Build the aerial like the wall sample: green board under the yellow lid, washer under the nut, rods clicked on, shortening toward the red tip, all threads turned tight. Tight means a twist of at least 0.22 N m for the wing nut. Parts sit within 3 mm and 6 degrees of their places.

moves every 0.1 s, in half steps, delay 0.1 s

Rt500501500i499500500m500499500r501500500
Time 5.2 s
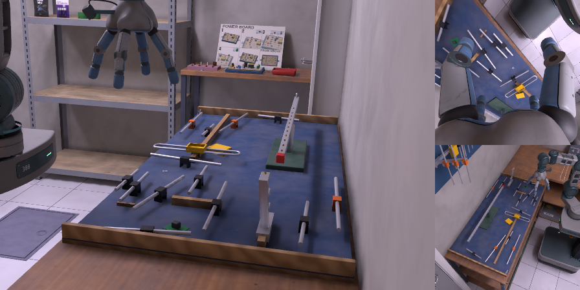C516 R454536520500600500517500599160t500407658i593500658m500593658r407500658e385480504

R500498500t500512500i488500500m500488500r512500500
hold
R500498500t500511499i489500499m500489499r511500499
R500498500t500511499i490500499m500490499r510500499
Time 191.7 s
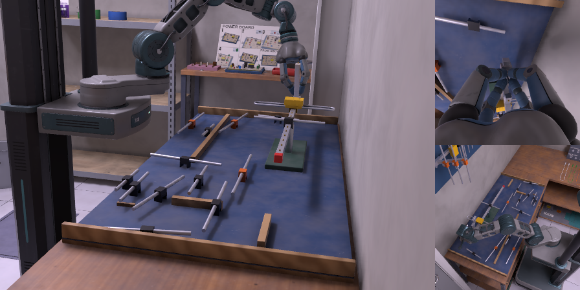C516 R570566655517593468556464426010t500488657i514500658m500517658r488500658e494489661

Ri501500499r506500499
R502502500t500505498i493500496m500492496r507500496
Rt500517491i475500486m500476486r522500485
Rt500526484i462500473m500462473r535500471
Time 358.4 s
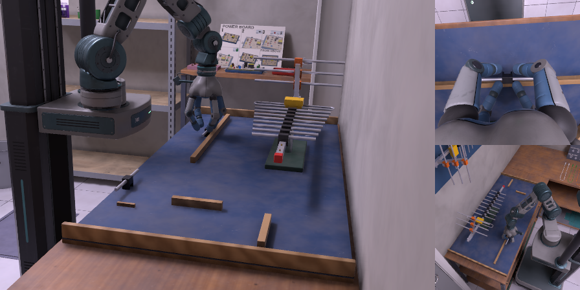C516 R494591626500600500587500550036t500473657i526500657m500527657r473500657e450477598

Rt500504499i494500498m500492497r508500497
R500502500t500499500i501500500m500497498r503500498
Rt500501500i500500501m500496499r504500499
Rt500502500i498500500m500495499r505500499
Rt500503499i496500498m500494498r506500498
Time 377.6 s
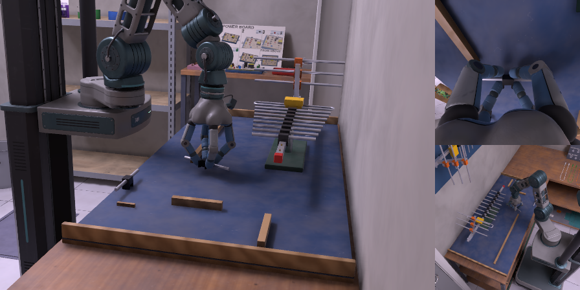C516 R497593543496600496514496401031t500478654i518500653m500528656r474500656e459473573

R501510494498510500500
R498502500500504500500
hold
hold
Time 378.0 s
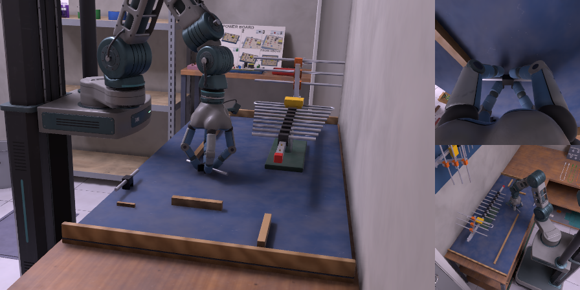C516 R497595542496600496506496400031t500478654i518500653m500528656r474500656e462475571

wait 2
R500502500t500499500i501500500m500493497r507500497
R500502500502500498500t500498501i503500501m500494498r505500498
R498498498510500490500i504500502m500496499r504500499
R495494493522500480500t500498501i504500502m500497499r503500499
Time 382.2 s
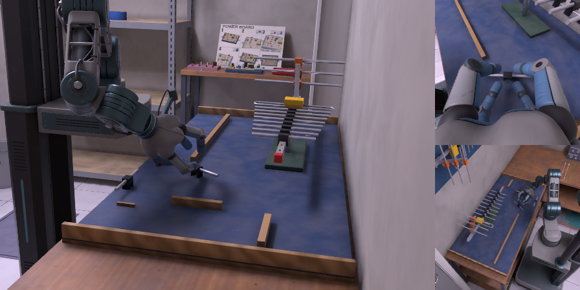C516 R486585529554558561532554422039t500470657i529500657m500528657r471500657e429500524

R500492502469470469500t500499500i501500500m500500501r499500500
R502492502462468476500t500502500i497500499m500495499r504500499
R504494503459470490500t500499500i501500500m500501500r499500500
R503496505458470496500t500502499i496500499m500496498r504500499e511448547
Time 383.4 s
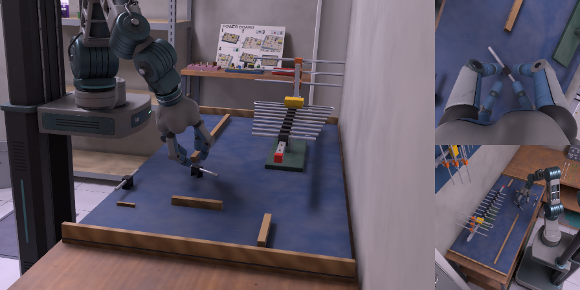C516 R488584532528590533587490453037t500472658i528500657m500528657r472500657e435479548

R510500510468460508500
R511502515465452511500
R513504515462446517500
R512506513463456523500
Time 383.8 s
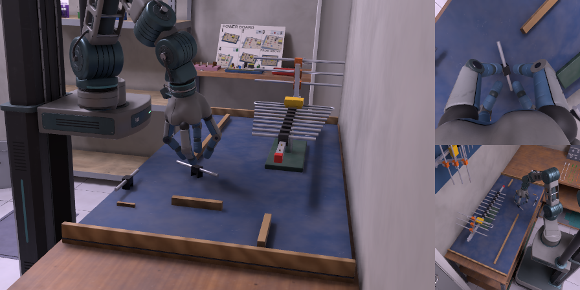C516 R490585534512598514599489492037t500472658i528500657m500528657r472500657e440474561

R509506508469474524500
R505504505481488515500
hold
hold
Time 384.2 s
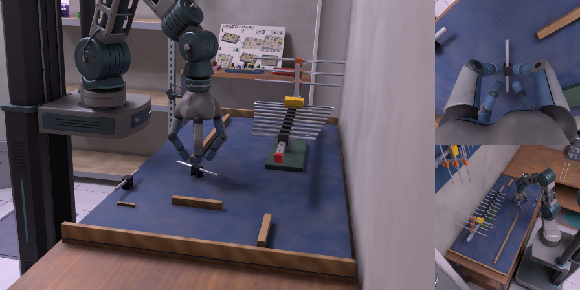C516 R491586534501600500600499506037t500472658i528500657m500528657r472500657e445474566

R500500500
R500502500
R500508498500502502500
R500518498502502502500
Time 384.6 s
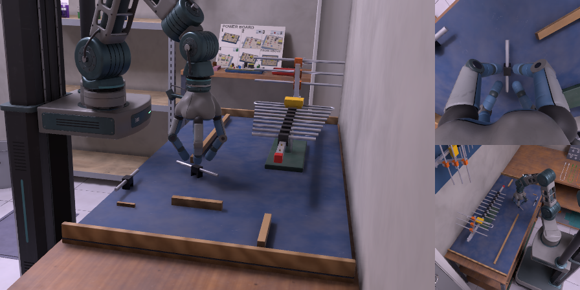C516 R490587534500600499600500505037t500472658i528500657m500528657r472500657e446474566

R500526500
R500528500
R500522500
R500516500
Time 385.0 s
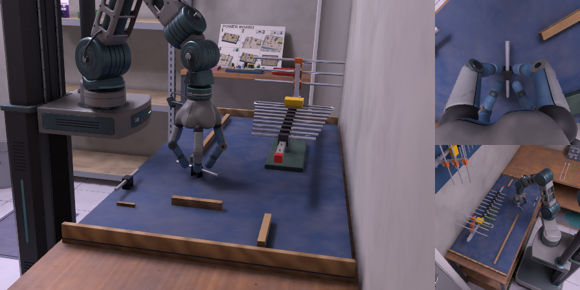C516 R491592534499600500600501505037t500472658i528500657m500528657r472500657e449476564

hold
hold
hold
Rt500505500i495500500m500495500r505500500
hold
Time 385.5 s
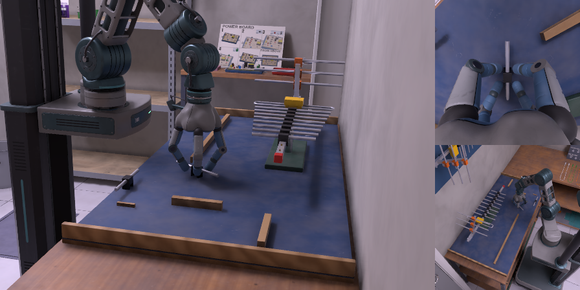C516 R491593534499600500600501505037t500472658i528500657m500528657r472500658e450476563

Rt500506500i495500500m500495500r505500500
Rt500506500i495500500m500495500r505500500
Rt500501500i499500500m500495500r505500500
Rt500503498i496500498m500497498r504500498
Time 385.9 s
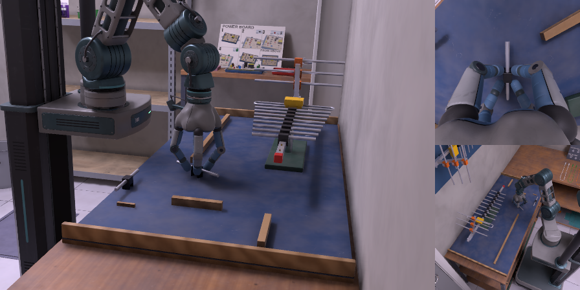C516 R491593534499600500600501505026t500478658i523500658m500523658r478500658e450476563

R500502500t500506497i492500496m500492496r508500496
Rt500509496i487500494m500488494r512500494
Rr512500494
hold
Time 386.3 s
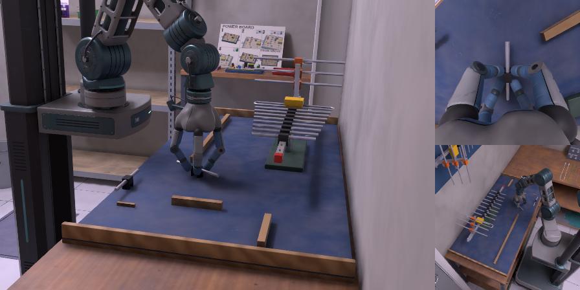C516 R491593534499600500600501505024t500479657i522500657m500522657r479500657e450476563

hold
R500490500
R505478497500498500500
R517462485500492500500
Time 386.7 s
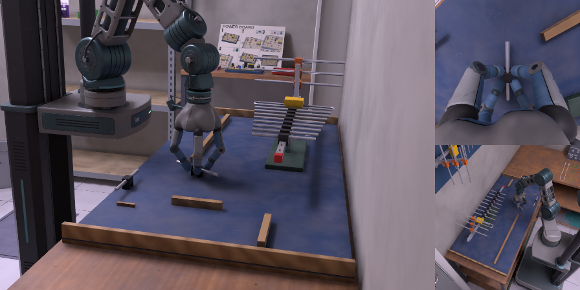C516 R491592534499600500600501505024t500479657i522500657m500522657r479500657e449475564

R532448474500484500500
R551430461500478500500
R566418454500472500500
R581418451500470500500
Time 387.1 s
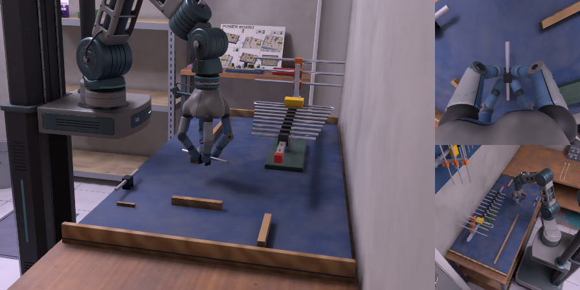C516 R499579528500600500598500518024t500479657i522500657m500522657r479500657e451476564

R593426453500470500500
R606442460500470500500
R617462468500470500500
R615480476498474500500
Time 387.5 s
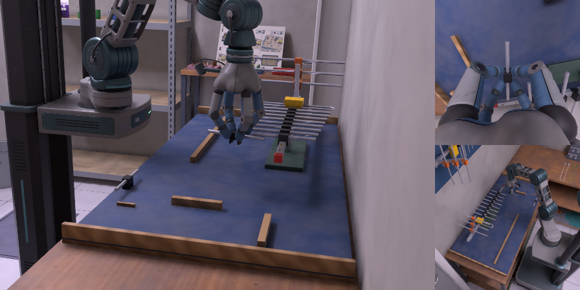C516 R516565519500600501593500537024t500479657i522500657m500522657r479500657e461480560

R601494484498478500500
R571502490498484500500
R544508495498492500500
R521506498498496498500
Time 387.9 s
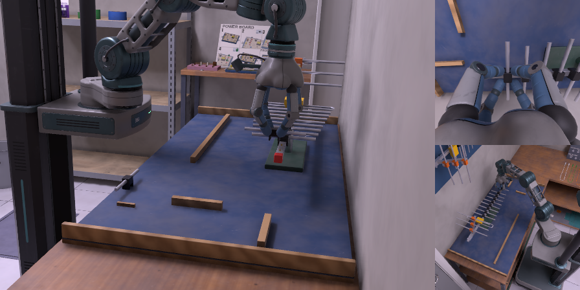C516 R537563515499600500585501552024t500479657i522500657m500522657r479500657e480494557

R508502500
hold
R500500500500500500500
hold
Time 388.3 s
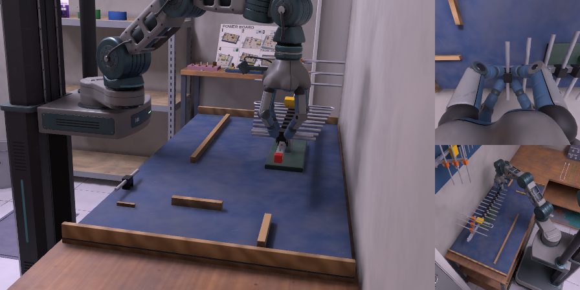C516 R539564515500600500585500553024t500479657i522500657m500522657r479500657e480494557

hold
R500500500
R500504500
R500510502m501488494r511500495
R500512502
R500510502
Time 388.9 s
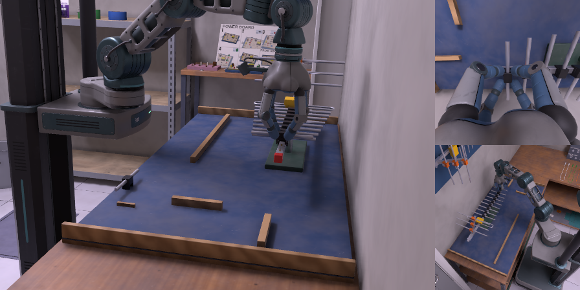C516 R539565515499600500585500553024t500479657i522500657m500522657r479500657e480494557

R500510500m501489495e493506495
R500512500m501489495
R500512500m501489495
R500512502m501488495
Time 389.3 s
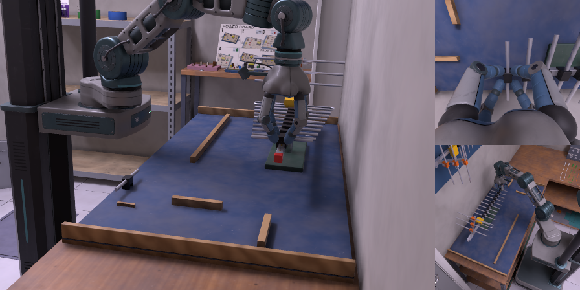C516 R539567515500600500585500553024t500479657i522500657m500522657r479500657e480495556

R500512502m501488495
R498512500m501489495
R500518500m501489495
R500522500m501489495
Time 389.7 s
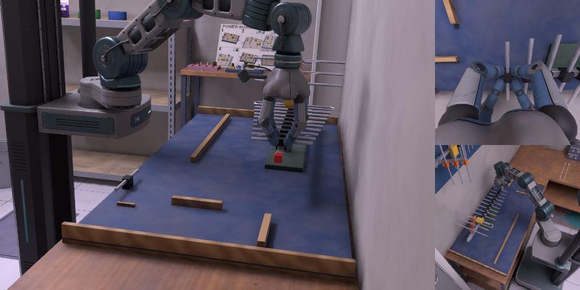C516 R539568515500600500585500553024t500479657i522500657m500522657r479500657e480495556

R500524500m501489495
R500524502502500500500
hold
hold
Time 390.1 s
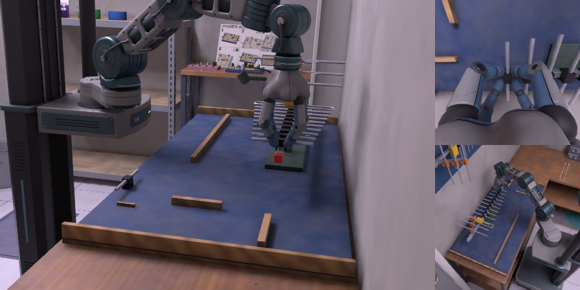C516 R539569515501600500585500553024t500479657i522500657m500522656r479500657e480495555

hold
R500510502t500504499i494500498m500494498r506500498
R500502502t500501500i501500500m500501500r501500500
R500502502t500498500i502500500m500502500r498500500
Rt500496500i504500500m500504500r496500500
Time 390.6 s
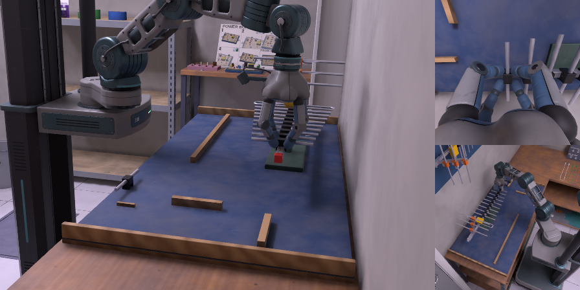C516 R539569515500600500585500553026t500478658i523500657m500523657r478500657e480495555

R500502502t500490500i509500500m500509500r491500500
Ri508500500r490500499
Rm500505500r493500500
R500498500t500501500i499500500m500500501r501500500
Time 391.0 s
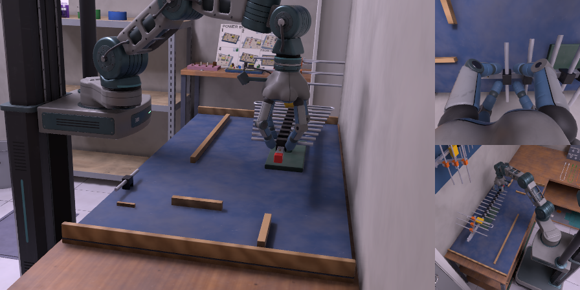C516 R539570515500600500585500553042t500470658i530500657m500530657r470500657e480495555

R500486500t500506499i493500499m500494499r508500499
R496474499500502500500t500503500i497500500m500496500r504500500
R484466499500510500500t500502499i497500499m500497499r502500499
R465464499500520500500t500500501i501500501m500500501r499500501
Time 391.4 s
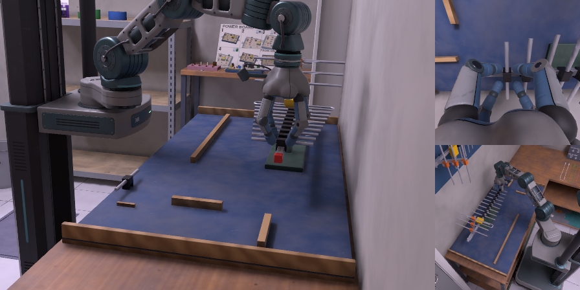C516 R538566515500600500586500551036t500472657i527500657m500528657r473500657e478493556

R435468499500536500500
R408478500500550500500
R392494499500558500500
R386508498502560500500
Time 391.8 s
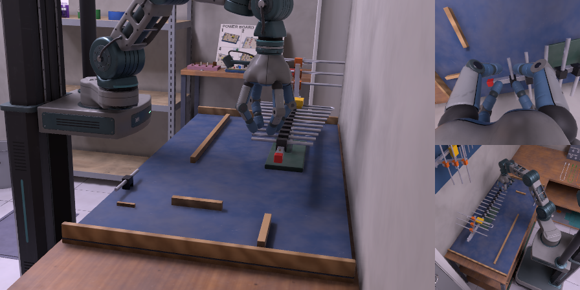C516 R523560515501600500597499524037t500472658i528500658m500528658r472500658e463482559

R385526495502560502500
R387538494502558502500
R389546494502554500500
R387550494502552500500
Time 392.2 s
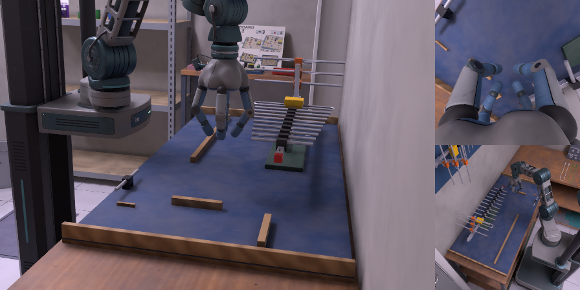C516 R499567514500600500598500481037t500472658i528500658m500528658r472500658e448475561

R387550496500554502500
R389548496500554502500e441490498
R389544496500554500500
R387540496502554500500
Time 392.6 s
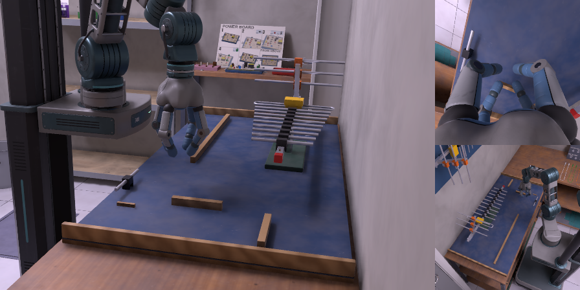C516 R475577513500600500583500444037t500472658i528500658m500528658r472500658e435473561

R396534498500552500500
R413530499500546500500
R437524500500532500500
R464518499502518502500
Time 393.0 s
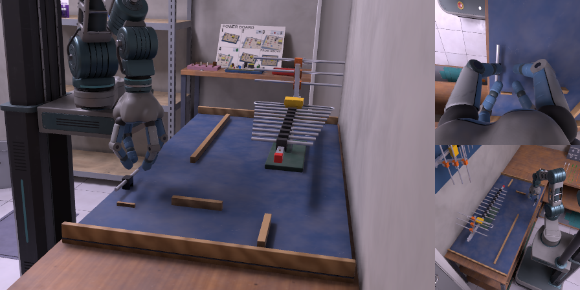C516 R454585513501600500558500418037t500472658i528500658m500528658r472500658e427472560

R486508499500508502500
R496502499
R500500500500500500500
hold
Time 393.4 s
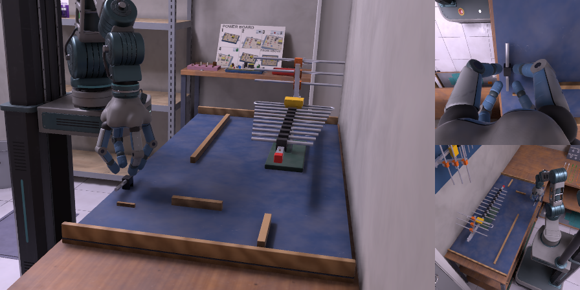C516 R451586512500600500553500415037t500472658i528500658m500528658r472500658e427472560

hold
R500506500
R498516500
R500524498
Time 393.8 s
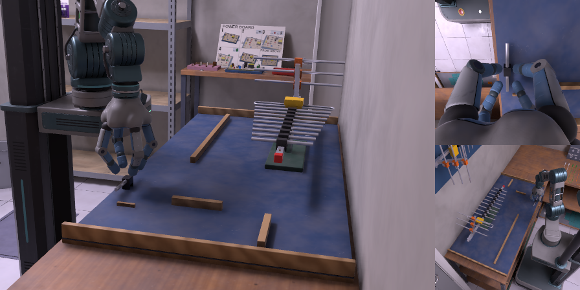C516 R451587512500600500553500415037t500472658i528500658m500528658r472500658e427472559

R500528500
R500522500
R500516500
hold
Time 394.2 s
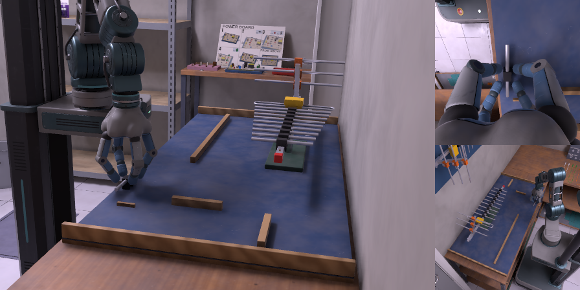C516 R451592512500600500553500415037t500472658i528500658m500528658r472500658e429474555

hold
hold
Rt500507500i495500500m500494500r505500500
hold
Rt500507500i495500500m500494500r505500500
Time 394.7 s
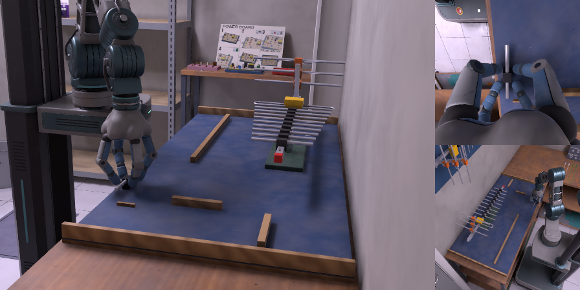C516 R451593512500600500553500415034t500474658i527500658m500527658r473500658e429474555

Rt500507499i495500500m500494500r505500500
Ri497500500m500499500r501500500
Rt500504498i494500497m500494497r505500497
Rt500506497i490500495m500489495r510500495
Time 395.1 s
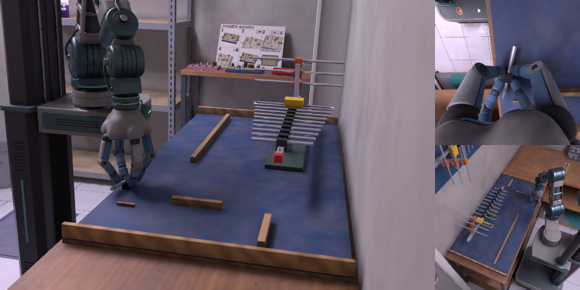C516 R451593512500600500553500415022t500481658i523500658m500523659r477500658e429474555

Rt500508495i487500493m500486493r514500493
Rr513500494
Rt500507496m500488494
Ri488500495r512500495
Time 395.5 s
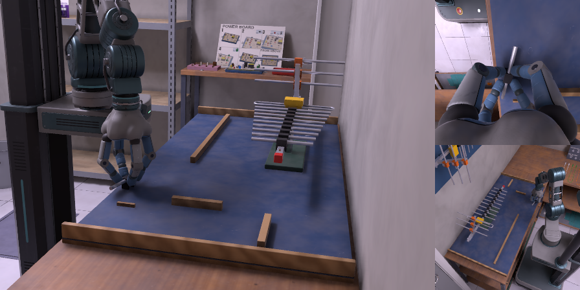C516 R451593512500600500553500415019t500482657i522500657m500520657r478500657e429474555

Rt500507497
hold
R500496500500498500500
R502488500
R515476499500490500500
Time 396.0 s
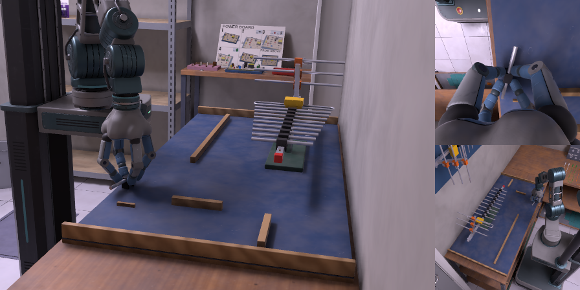C516 R451592512500600500554500416019t500482657i522500657m500520657r478500657e429474555

R535468497500478500500
R560460496500462500500
R581452494500448500500
R593448492500440500500
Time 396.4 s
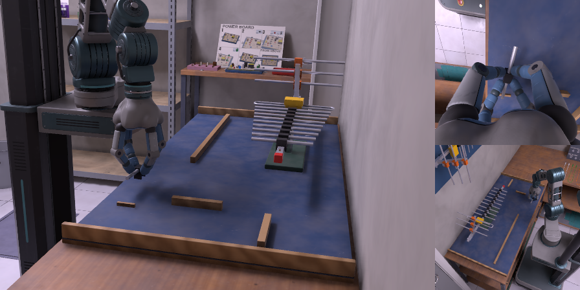C516 R461585511500600500570500429019t500482657i522500657m500520657r478500657e431473558

R598448491500438500500
R600450491500438500500
R604454490500438500500
R606458491500438500500
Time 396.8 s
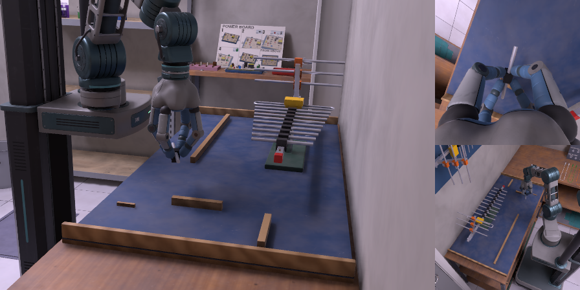C516 R484572509500600500596500473019t500482657i522500657m500520657r478500657e442475558

R607464493500438500500
R607470493500438500500
R610476491500436500500
R612482490500436500500t500506497i487500494
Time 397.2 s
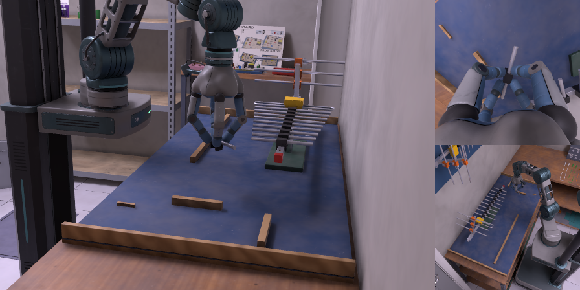C516 R504566508499600501599501513019t500482657i522500657m500520657r478500657e453479556

R612486490498436498500
R604490492498440498500
R593492492500446498500
R575498493500458498500
